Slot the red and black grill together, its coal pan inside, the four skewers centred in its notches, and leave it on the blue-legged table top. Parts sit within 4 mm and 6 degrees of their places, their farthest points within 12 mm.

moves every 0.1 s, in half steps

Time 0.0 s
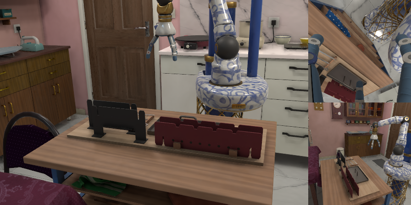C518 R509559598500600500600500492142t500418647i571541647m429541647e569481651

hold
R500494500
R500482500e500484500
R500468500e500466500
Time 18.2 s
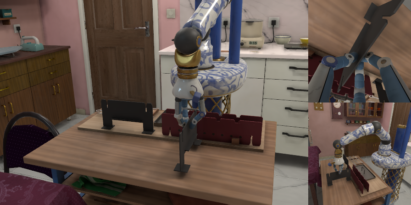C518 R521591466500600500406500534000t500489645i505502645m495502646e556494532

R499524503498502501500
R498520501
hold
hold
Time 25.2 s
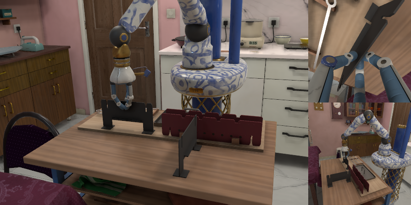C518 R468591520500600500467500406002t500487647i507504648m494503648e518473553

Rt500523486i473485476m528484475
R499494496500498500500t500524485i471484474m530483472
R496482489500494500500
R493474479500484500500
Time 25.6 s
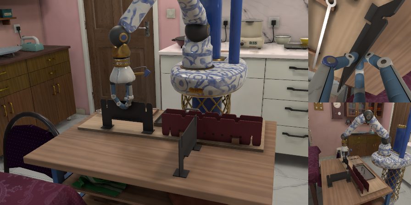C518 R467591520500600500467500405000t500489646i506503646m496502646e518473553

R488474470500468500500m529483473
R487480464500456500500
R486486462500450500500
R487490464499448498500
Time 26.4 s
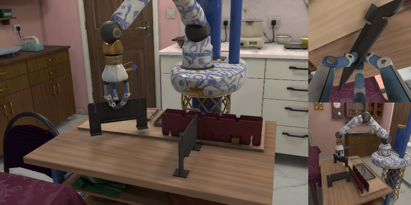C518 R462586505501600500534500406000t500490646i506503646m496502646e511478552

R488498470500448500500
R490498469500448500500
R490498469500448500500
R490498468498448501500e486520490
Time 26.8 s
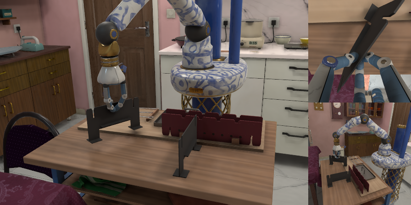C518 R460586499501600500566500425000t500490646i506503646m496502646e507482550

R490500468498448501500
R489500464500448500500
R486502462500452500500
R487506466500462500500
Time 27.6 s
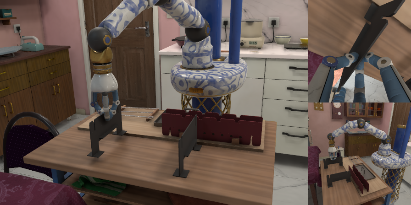C518 R456589487501600500594499466000t500490646i506503646m496502646e502493546

hold
hold
R501510502
R501524502501500497500
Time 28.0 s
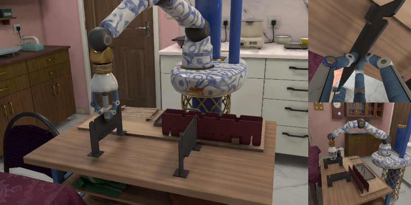C518 R456590488501600500594499466000t500490646i506503646m496502646e502493546

R501526502
R498518501
R501508502
hold
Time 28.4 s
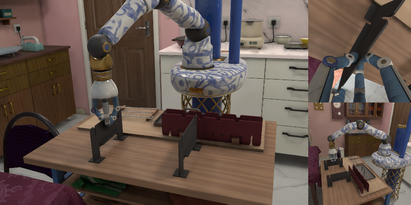C518 R456594488502600500594498466000t500490646i506503646m496502646e500496545

hold
R500502500t500512493i484491489m516491488
Rt500499500i499500500m501500500
Ri501500500m499500500
Rt500499500i501500500m499500500
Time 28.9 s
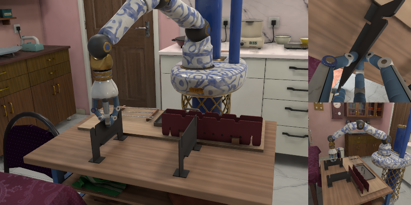C518 R456594488502600500594499466002t500488646i507504647m494504647e500496545

Rt500499500i501500499m499500499
Rt500498500i502501499m498501499
R500500500t500493500i506503500m491505499
Rt500493500i507504500m490505499
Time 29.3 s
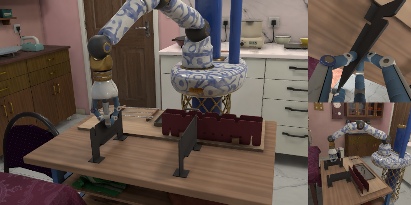C518 R456595488502600500594499466008t500485646i509505646m491505646e500496545

Rt500496501m492504501
Rt500501501i503502501m497501501
Rm500500501
Rt500502500
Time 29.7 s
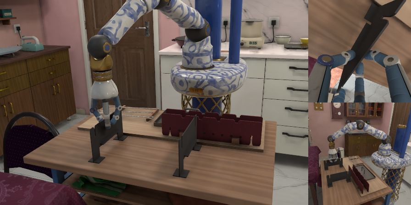C518 R456595488502600500594499466019t500482647i515508647m484509647e500496545

R503488501
R506468500
R523446501500508500500
R553430502500522500500
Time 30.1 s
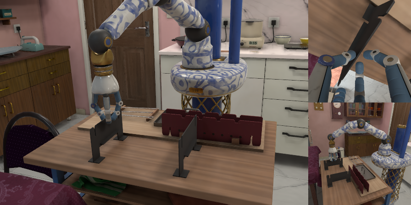C518 R458589488501600500593499464019t500482647i515508647m485509647e502492546

R587434504500540500500
R611450505501556502500
R619472504502566499500
R621486504502570499500e585456505
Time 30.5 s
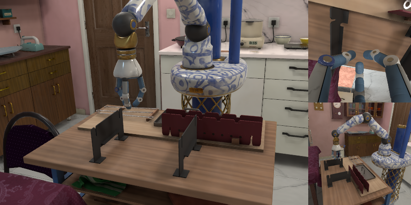C518 R479578489501600499574499433018t500483647i515508647m485509647e517477549

R617496505502572499500e583464503
R613498504502570499500e577472505
R609500506500570500500
R613500504500572500500
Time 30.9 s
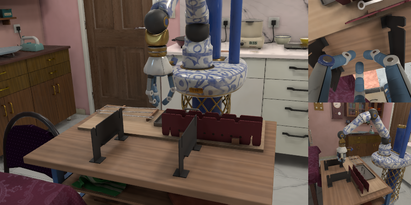C518 R503578490500600499532499405018t500483647i515508647m485509647e534470551

R617502505502572499500
R623506505502570499500
R621516506502564499500
R615528506500554500500
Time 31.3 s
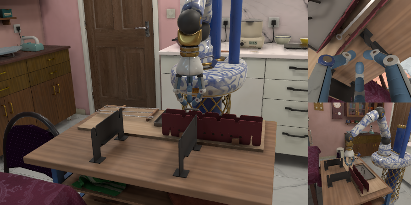C518 R525579490500600500489500401018t500483647i515508647m485509647e549468552

R590540505500536500500
R553542502500518500500
R521532502
R504516501
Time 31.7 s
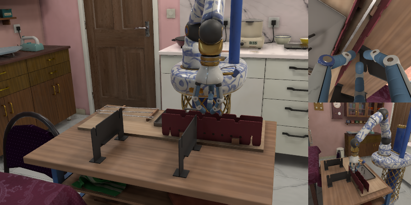C518 R541587491499600500467500406018t500483647i515508647m485509647e556470550

R500504500499500498500
hold
hold
R502502499502500508500
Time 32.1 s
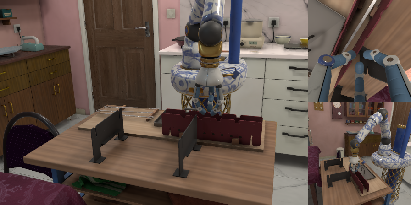C518 R541588491500600500467500406018t500483647i515508647m485509647e556471550

R503508497505500517500
R505516496510500526500
R506522498511500528500
R504534499506500519500
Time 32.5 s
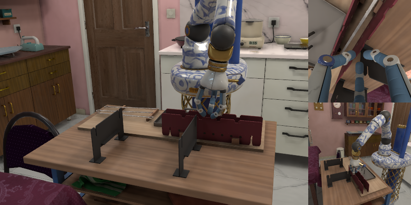C518 R541591491484599506467501406018t500483647i515508647m485509647e565476547

R502542499
R498536501
R498524501
R501512502
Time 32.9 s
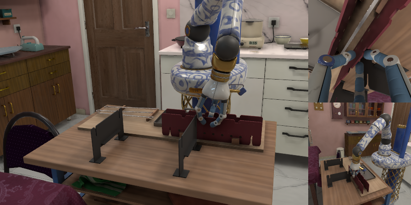C518 R541598491481598507466500406018t500483647i515508647m485508647e567480544

hold
hold
hold
Rt500506500i495497500m505498500
hold
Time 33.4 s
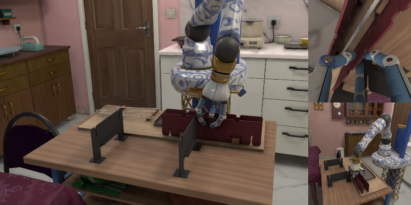C518 R541599491481598507467500406014t500485647i513507647m487508647e567480544

Rt500506500i495497500m505497500
Rt500506500i495497500m505497500
Rt500504500i499500500m505497500
Rt500500499i500500499m505497499
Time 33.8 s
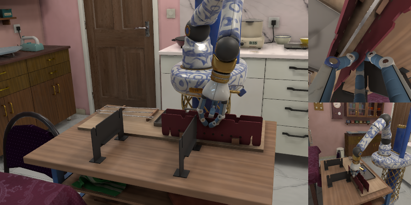C518 R541599491481598507467500406005t500490648i510506648m492506648e567480544

Rt500503499i497498499m502498499
Rt500513493i485491491m513492491
Rt500522488i475485483m523486482
Rt500527482i471482475m529482474
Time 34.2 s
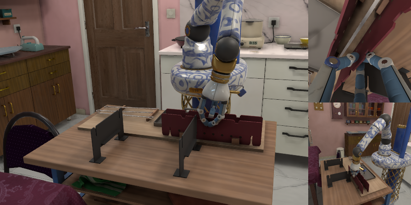C518 R541599491481598507467500406000t500491647i506505646m494505646e567480544

R499488498e509498503
R499470498i472483475e508488512
R497442499m527483475e499472523
R493414498e490460535
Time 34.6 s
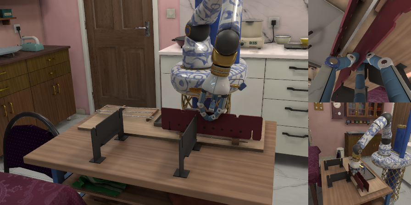C518 R541591491481598507467500406000t500492647i505504646m495505646e568478546

R487392492
R479386486
R464388478
R447398473
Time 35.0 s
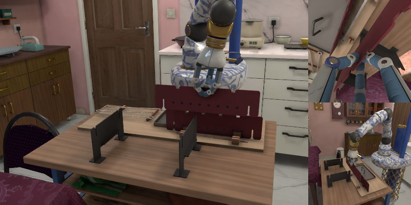C518 R535569487481598506467500406000t500492647i505504646m495504646e564470553

R434414462501502502500
R418434454
R408458447
R400478443
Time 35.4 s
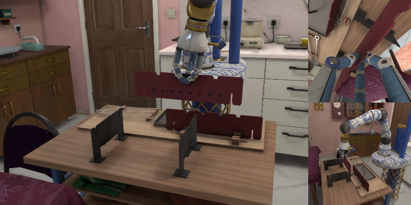C518 R518557478481598507466500406000t500492647i505504646m495504646e556471549

R398492442
R400500443
R400506443
R400514443499500503500
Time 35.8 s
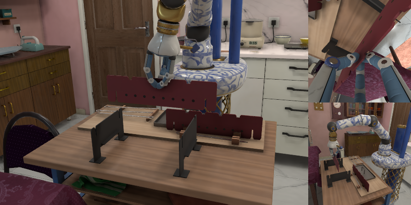C518 R497557466481598508466501406000t500492647i505504646m495504646e542484537

R408530447
R422548453
R444552467
R471548482
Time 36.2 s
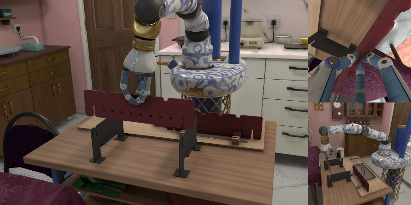C518 R482567458480598508465501406000t500492647i505504646m495505646e527505528

R491532492
hold
R502500499
hold
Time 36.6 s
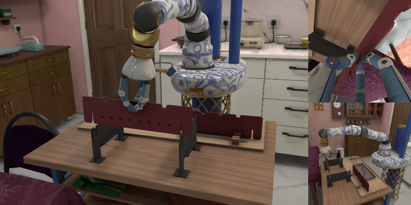C518 R482571457480598507466500406000t500492647i505504646m495504646e526508528

hold
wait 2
R501494502
hold
hold
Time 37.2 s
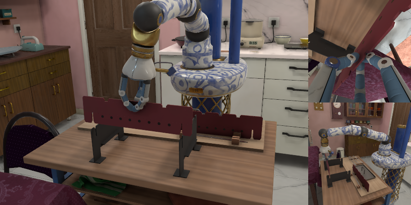C518 R482570457480598507466500406000t500492647i505504646m495504646e526507528

hold
R501510502503500497500
R499526503505502494500
R499540503
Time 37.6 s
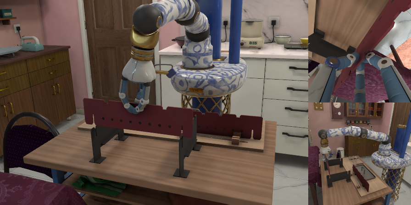C518 R482573457482598509465502406000t500492647i505504646m495504646e524511527

R499544503
R503546501
R501546502
R500544500
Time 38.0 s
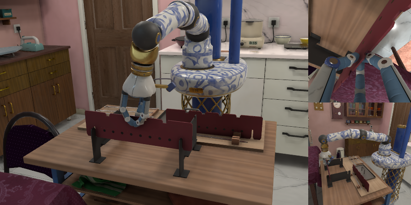C518 R482584457483598509465502406000t500492647i505504646m495504646e524514526

R501538502
R500530500
R501518502
R500508500
